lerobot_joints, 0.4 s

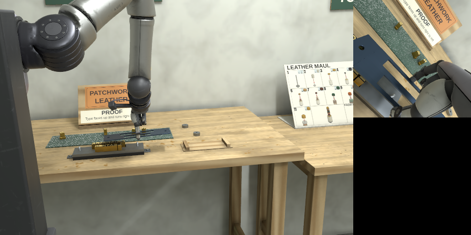R joints 140 39 -27 127 -36 33 -11, 369 -325 64, 0 0 -100, 100 0 0, 34, tips 13 7 105, 13 70 106, 6 37 53, -8 36 47. Torso joints 836. Base. Camera -750 -312 435, 95 -12 -28, -14 -99 -3
{"j1.pos": 139.9, "j2.pos": 38.6, "j3.pos": -27.0, "j4.pos": 127.5, "j5.pos": -36.4, "j6.pos": 32.5, "j7.pos": -11.0, "grip.pos": 42, "thumb_x.pos": 12.7, "thumb_y.pos": 6.7, "thumb_z.pos": 104.5, "index_x.pos": 13.3, "index_y.pos": 69.6, "index_z.pos": 105.6, "middle_x.pos": 5.5, "middle_y.pos": 37.4, "middle_z.pos": 52.8, "ring_x.pos": -8.1, "ring_y.pos": 35.6, "ring_z.pos": 47.2, "t1.pos": 835.9, "forward.pos": 0.0, "left.pos": 0.0, "turn_left.pos": 0.0}

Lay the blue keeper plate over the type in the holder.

{"j1.pos": 131.4, "j2.pos": 26.1, "j3.pos": -13.6, "j4.pos": 136.4, "j5.pos": -17.0, "j6.pos": 43.8, "j7.pos": -14.7, "grip.pos": 24, "thumb_x.pos": 13.7, "thumb_y.pos": 24.9, "thumb_z.pos": 102.6, "index_x.pos": 14.6, "index_y.pos": 51.3, "index_z.pos": 102.8, "middle_x.pos": 5.5, "middle_y.pos": 37.4, "middle_z.pos": 52.7, "ring_x.pos": -8.1, "ring_y.pos": 34.8, "ring_z.pos": 48.0, "t1.pos": 836.0, "forward.pos": 0.0, "left.pos": 0.0, "turn_left.pos": 0.0}
